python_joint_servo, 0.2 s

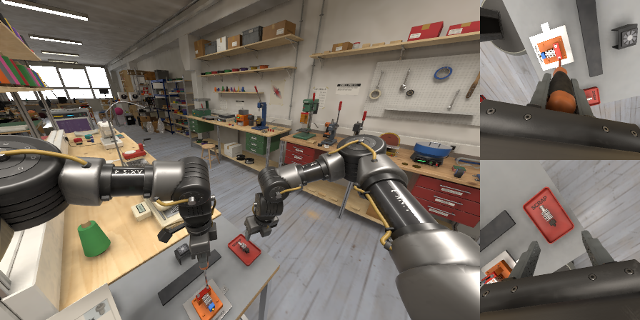R joints 107 37 -119 115 -64 -12 -14, 542 -264 146, 31 0 -95, 0 -100 0, 70. L joints 112 -8 -107 89 -70 22 90, 475 -49 214, 0 0 -100, 99 -14 0, 30. Torso joints 841. Base. Camera 137 -34 672, 85 -33 -40, -36 -93 0
right.servo_j([1.873, 0.642, -2.076, 2.008, -1.108, -0.217, -0.251])
right.gripper.move(0.070)
left.servo_j([1.956, -0.137, -1.873, 1.561, -1.219, 0.381, 1.572])
left.gripper.move(0.030)
torso.move(0.841)
base.move(0.000, 0.000, 0.000)

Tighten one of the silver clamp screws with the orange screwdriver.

right.servo_j([1.871, 0.641, -2.076, 2.007, -1.107, -0.219, -0.252])
left.servo_j([1.949, -0.137, -1.869, 1.561, -1.225, 0.377, 2.076])
left.gripper.move(0.000)
torso.move(0.842)
